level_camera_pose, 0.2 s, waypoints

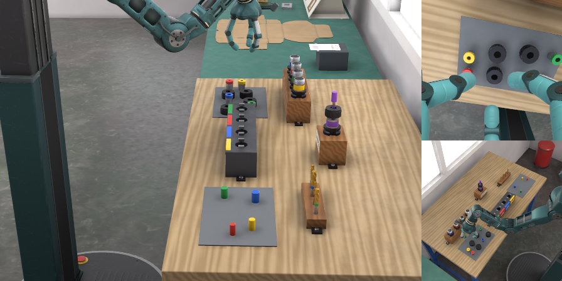R 106 674 2151, 0 100 0, -38 0 -93, 43, tips 0 -30 152, 26 15 152, -26 15 152. Base. Camera 849, 0 42 91, 100 1 0
R526669788500600500462500407043t500500500i500500500m500500500 B500500500

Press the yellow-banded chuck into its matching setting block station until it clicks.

R536671774500600500437500422044i500501500m500501500
